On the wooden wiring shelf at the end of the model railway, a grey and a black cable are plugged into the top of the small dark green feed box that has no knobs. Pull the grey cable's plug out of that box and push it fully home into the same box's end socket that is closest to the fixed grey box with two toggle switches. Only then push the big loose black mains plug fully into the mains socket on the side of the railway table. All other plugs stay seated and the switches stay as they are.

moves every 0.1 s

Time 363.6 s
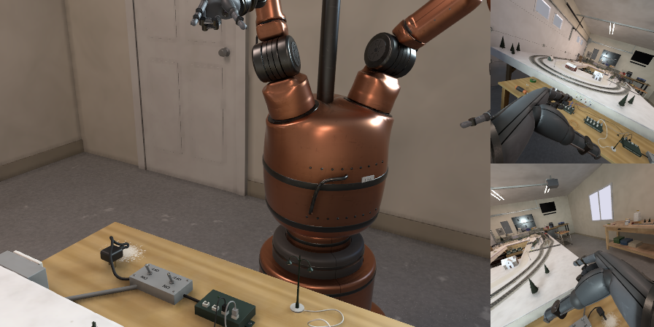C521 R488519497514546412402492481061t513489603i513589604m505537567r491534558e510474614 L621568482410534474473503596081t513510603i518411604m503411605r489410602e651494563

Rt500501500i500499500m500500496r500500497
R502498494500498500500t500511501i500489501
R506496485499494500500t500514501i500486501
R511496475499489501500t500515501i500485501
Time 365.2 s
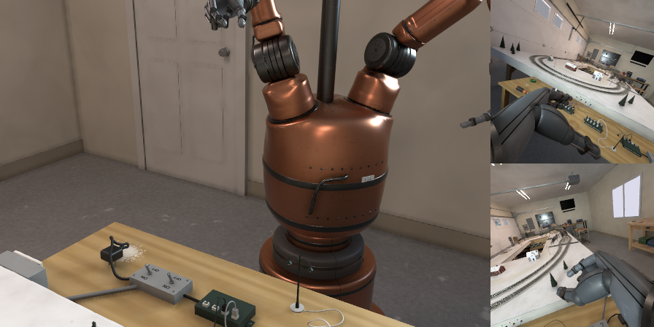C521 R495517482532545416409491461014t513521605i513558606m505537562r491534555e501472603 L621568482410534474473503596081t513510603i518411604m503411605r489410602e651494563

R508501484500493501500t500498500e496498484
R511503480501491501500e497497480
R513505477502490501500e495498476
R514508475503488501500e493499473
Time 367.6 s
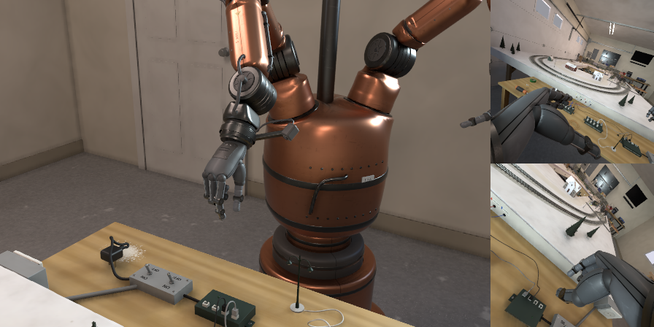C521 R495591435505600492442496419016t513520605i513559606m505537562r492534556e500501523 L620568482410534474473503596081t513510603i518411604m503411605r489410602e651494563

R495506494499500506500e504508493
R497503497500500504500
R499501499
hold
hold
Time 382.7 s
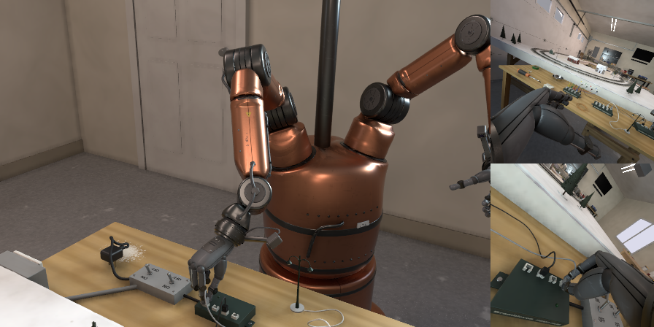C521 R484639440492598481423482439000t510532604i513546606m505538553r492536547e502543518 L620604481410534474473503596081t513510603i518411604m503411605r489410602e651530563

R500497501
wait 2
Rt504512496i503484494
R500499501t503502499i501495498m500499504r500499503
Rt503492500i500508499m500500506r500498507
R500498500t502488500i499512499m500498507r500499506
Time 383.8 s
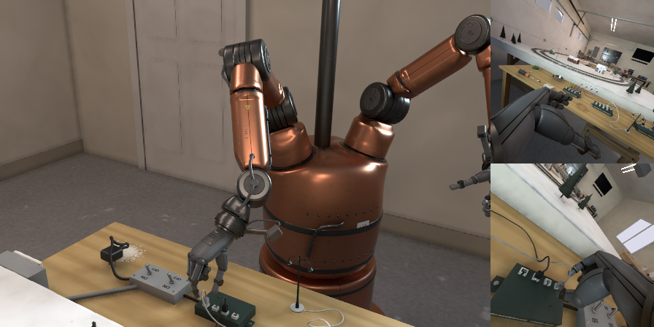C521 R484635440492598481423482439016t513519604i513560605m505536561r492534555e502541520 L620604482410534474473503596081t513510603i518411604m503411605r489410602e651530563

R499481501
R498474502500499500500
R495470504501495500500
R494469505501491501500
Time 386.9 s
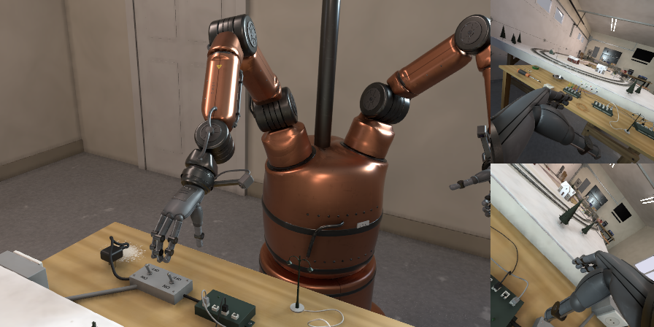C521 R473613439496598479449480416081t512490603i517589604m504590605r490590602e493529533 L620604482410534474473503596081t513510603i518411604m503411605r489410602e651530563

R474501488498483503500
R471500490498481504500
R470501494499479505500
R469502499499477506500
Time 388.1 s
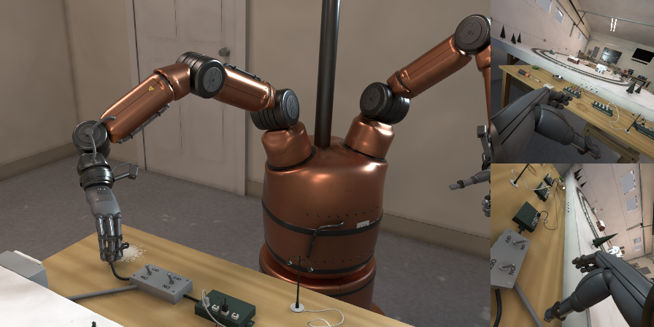C521 R435619454496599483552488415081t512490603i517589604m504590605r490590602e473551531 L620604482410534474473503596081t513510603i518411604m503411605r489410602e651530563

R484505542508479502500
R486504541508481500500
R488503538507483499500
R490502534507486499500
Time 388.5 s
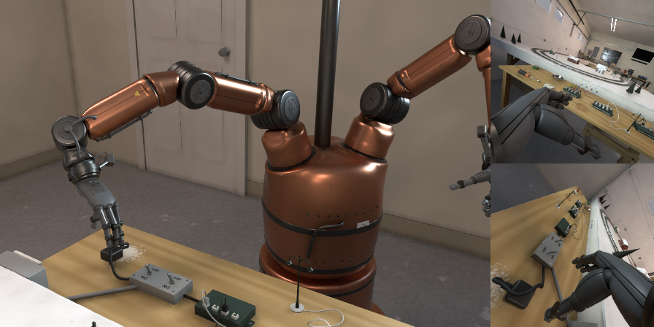C521 R429621472498600493574497433081t512490603i517589604m504590605r490590602e467557533 L620604482410534474473503596081t513510603i518411604m503411605r489410602e651530563

R493500528506489499500
R495500521504492499500
R497499513503495499500
R499499506
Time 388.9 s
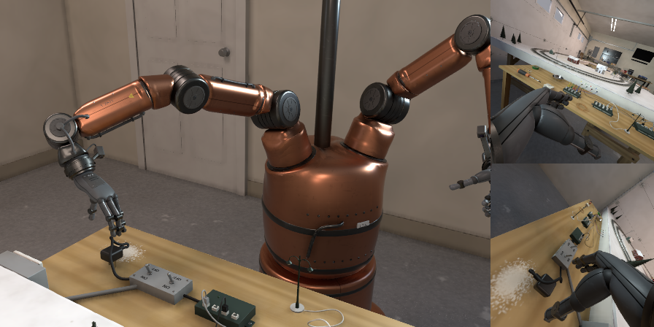C521 R426621481500600500582500443081t512490603i517589604m504590605r490590602e464559535 L620604482410534474473503596081t513510603i518411604m503411605r489410602e651530563

hold
R500500500
hold
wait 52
R501504499t500509501i500495501m500494500r500494500
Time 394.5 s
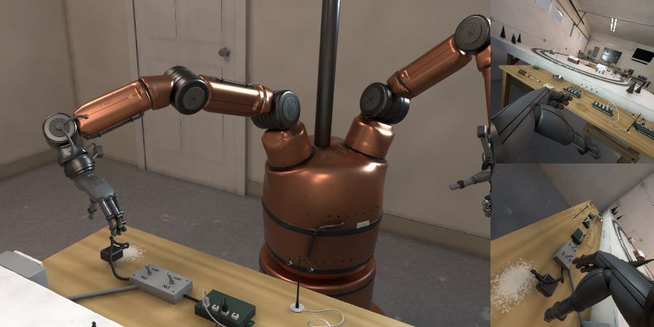C521 R426622482500600500582500443081t512490603i517589604m504590605r490590602e464560535 L620604482410534474473503596081t513510603i518411604m503411605r489410602e651530563

R501511499501500499500t500510501i500488501m500488500r500488500
R501519498503500498500t500509501i500487501m500488500r500489500
R501525497504500497500t500507501i500496500m500495500r500496500
R502526496504500497500i500497500m500495500r500496500
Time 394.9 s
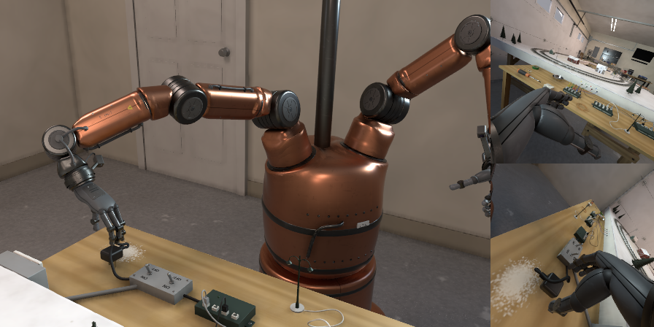C521 R427629481503600504582500443065t512500604i517577606m504578605r490579602e463567533 L620604482410534474473503596081t513510603i518411604m503411605r489410602e651530563

R502525497503500498500t500510500i500497500m500498500
R501520498502500499500t500501500i500498500m500497500
R501515499t501512500i500494500m500496500
R500509500t500497500i501500500m500499500
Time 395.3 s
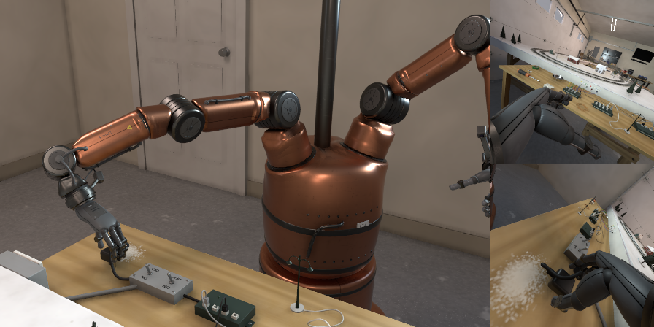C521 R428638480505600507582500443055t513507605i517574606m504575605r490576602e461577533 L620604482410535474473503596081t513510603i518411604m503411605r489410602e651530563

R500505500i500501500
hold
Rr499500500
hold
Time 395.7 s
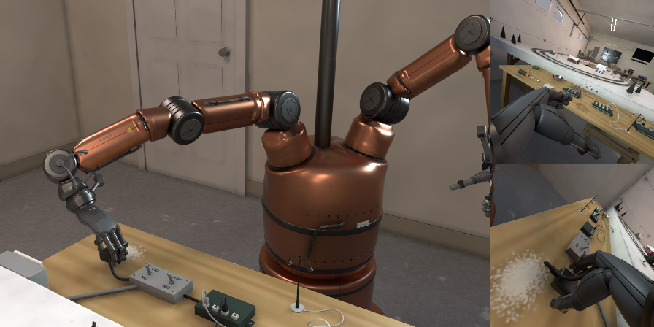C521 R428639480505600507582500443058t512504605i517575606m504575605r490576602e461578533 L620604482410534474473503596081t513510603i518411604m503411605r489410602e651530563

hold
hold
Rr500499500
Rt500512500i500487500m500513500r501508500
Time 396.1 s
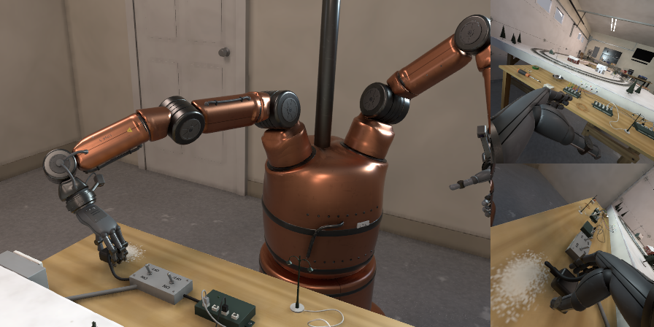C521 R428639480505600507582500443058t512504605i517575606m504575605r489576602e461578533 L620604482410534474473503596081t513510603i518411604m503411605r489410602e651530563

Rt500519500i502491501m500515499r500514498
Ri502485499m500515498r499514497
Ri501486498m500515497r498514496
Rt501507499i500486497m500515496r498514495
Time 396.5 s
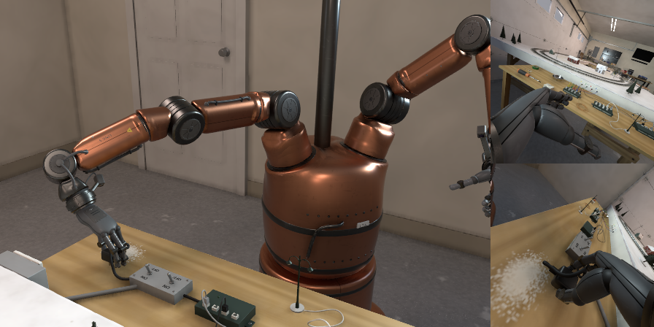C521 R428639480505600507582500443046t512519605i519564606m504590604r489589600e461578533 L620604482410534474473503596081t513510603i518411604m503411605r489410602e651530563

Rt501511498i499486497m500514495r498514494
Rt502513498i499486497m500511496r498513493
Rt502515497i499486496m500508497r499513492
Rt503516497m500505498r499510493
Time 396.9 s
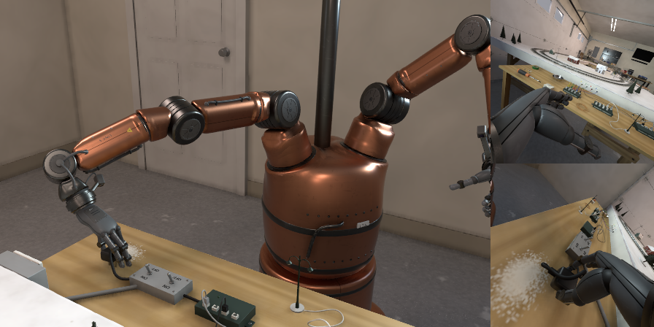C521 R428639480505600507582500443053t511517605i520560606m503607599r486606593e461578533 L620604482410534474473503596081t513510603i518411604m503411605r489410602e651530563

Rt504517497m500505498r499508495
Rt506518497m500504499r499506496
hold
hold
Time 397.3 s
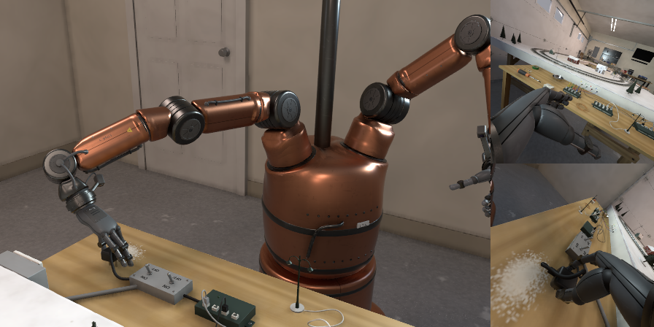C521 R428639480505600507582500443056t512518606i521561605m503613597r485617586e461578533 L620604482410534474473503596081t513510603i518411604m503411605r489410602e651530563

hold
hold
R500501501
R501503502
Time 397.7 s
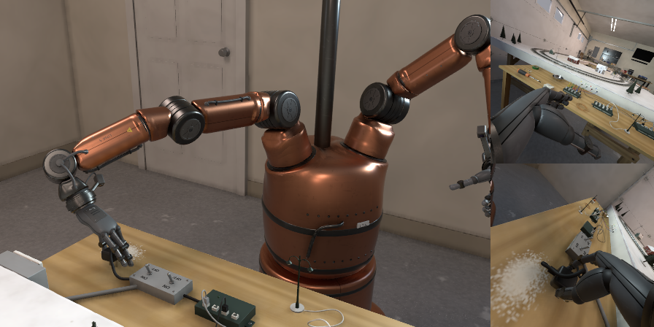C521 R428639480505600507582500443056t513519606i521561605m503614597r485618586e461578533 L620604482410534474473503596081t513510603i518411604m503411605r489410602e651530563

R502503503
R502503504
R502503504
R502502503
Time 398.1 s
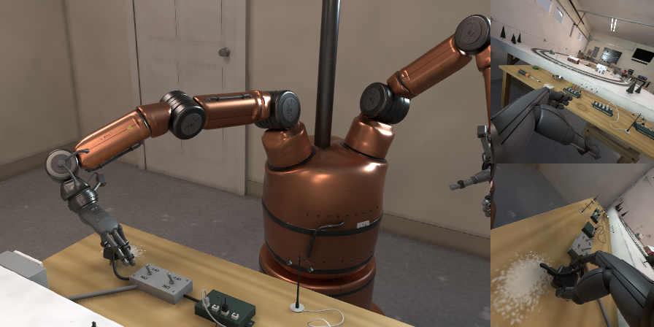C521 R428640481505600507582500443056t513519606i521562605m503614597r485618586e462574532 L620604482410534474473503596081t513510603i518411604m503411605r489410602e651530563

R501500501
R500497500499500501500
R497493499496500502500
R494489497494500503500
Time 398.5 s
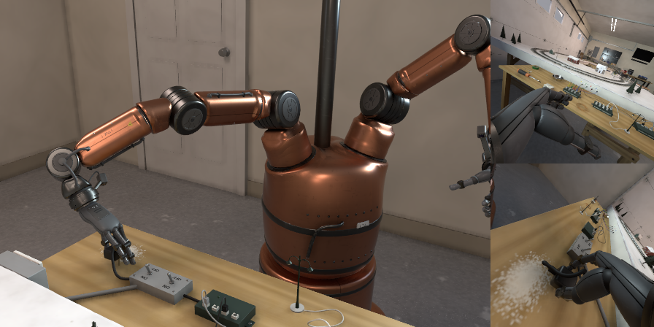C521 R428639481503600506582500443056t513519606i521562605m503614597r485618586e463571532 L620604481410534474473503596081t513510603i518411604m503411605r489410602e651530563

R489487493492501505500
R485488491490501506500
R480490489487501507500
R477491488486501508500
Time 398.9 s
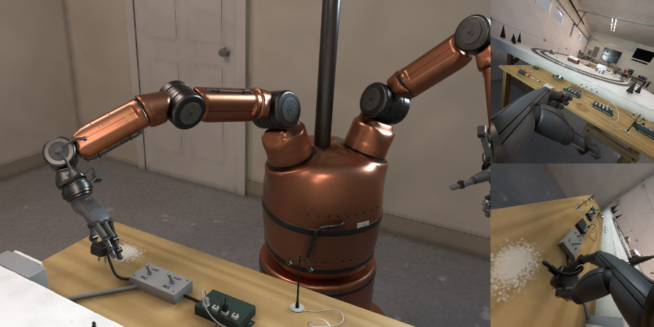C521 R422634477495599490582498442056t513519606i521562605m503614597r485618586e462568534 L620604481410534474473503596081t513510603i518411604m503411605r489410602e651530563

R477492488487502508500
R479492489488502508500
R484493491490501506500
R489494495494500504500
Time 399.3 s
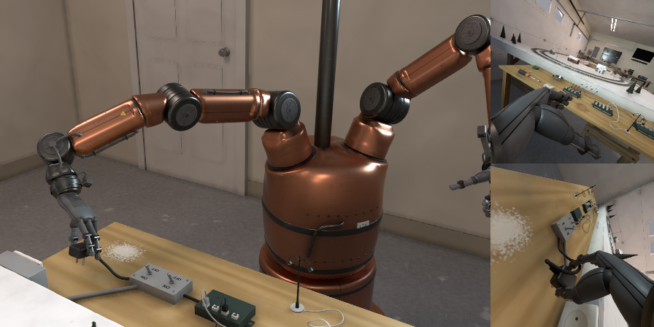C521 R413632471484595473581497441056t514520606i522562605m503614597r485618586e459570537 L620604481410534474473503596081t513510603i518411604m503411605r489410602e651530563

R494496498497500502500
hold
hold
hold
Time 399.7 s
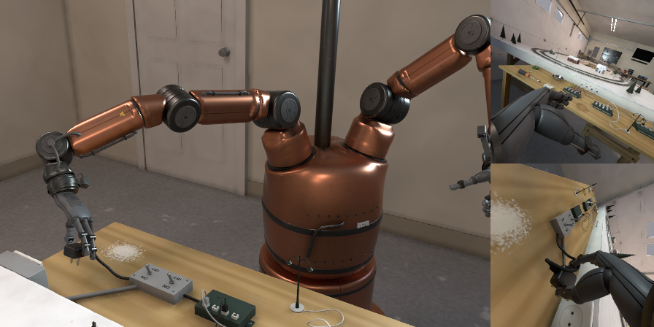C521 R411631471482594471581497441055t514520606i522563605m503614597r485618586e459571537 L620604481410534474473503596081t513510603i518411604m503411605r489410602e651530563

Rt498504498m500493504r500504496
Rt497505497m500486507
Rt496506497m500486507
Rt498510497m499485505
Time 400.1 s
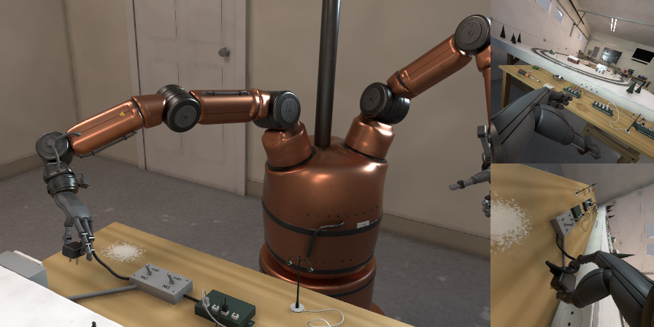C521 R411631471482594471581497441051t510517605i522560605m503602603r485621582e459571537 L620604481410534474473503596081t513510603i518411604m503411605r489410602e651530563

Rt502514497m498485504
Rt507517498m499485503
Rt509514499m500485502
Rt510511500m500485501
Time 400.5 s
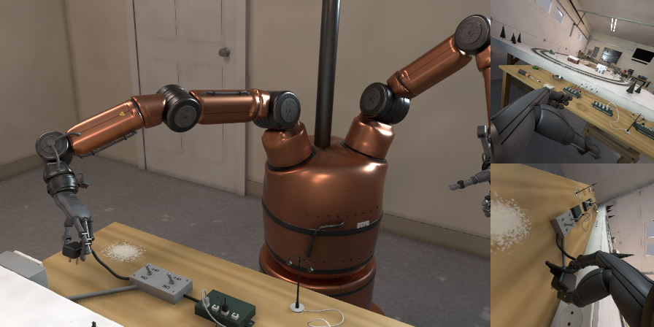C521 R411631471482594471581497441041t511519605i522561605m502584608r485622582e459571537 L620604481410534474473503596081t513510603i518411604m503411605r489410602e651530563

Rt510517497m500485500
Rt508521495m500485499
Rt504525493m501485498
Rt502527490m501486497
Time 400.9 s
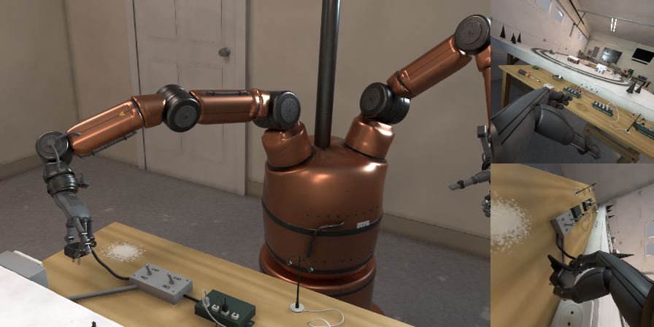C521 R411631471482594471581497441033t518519606i522563605m502568607r485622582e459571537 L620604481410534474473503596081t513510603i518411604m503411605r489410602e651530563

hold
Rt492504498m501486496
Rt487505497
Rt485509496
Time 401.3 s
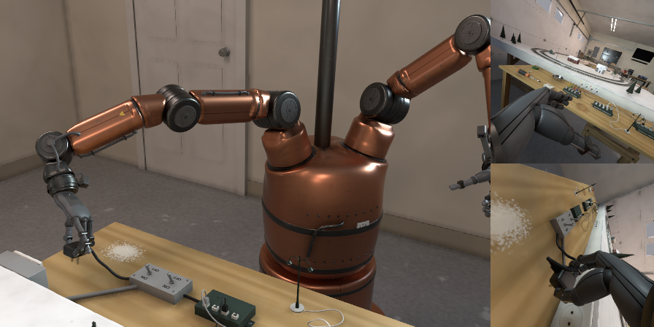C521 R411631471482594470581497441032t513516605i521559605m503561606r485622582e459571537 L620604481410534474473503596081t513510603i518411604m503411605r489410602e651530563

Rt488518494
Rt495523494i498491497m500489496
Rt504521497
hold
